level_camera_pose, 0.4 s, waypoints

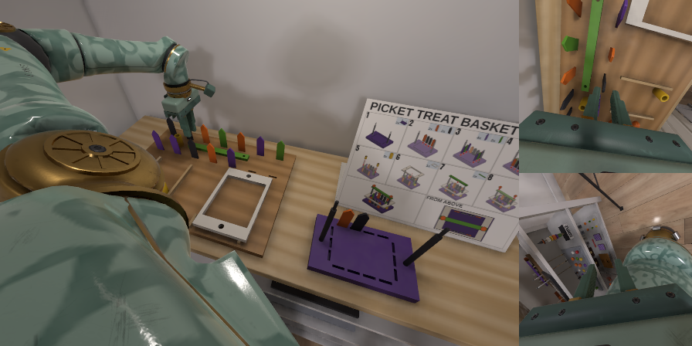R 241 833 -273, 21 76 62, -37 65 -67, 34. L -215 414 571, 0 100 -1, -32 -1 -95, 20. Base. Head 54 47. Camera 1371, 0 73 69, 100 0 0
R560708182521576562463565433034 L446603393500600499468499405020 B500500500 E500500

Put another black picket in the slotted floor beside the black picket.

L445607394499600499468499405020
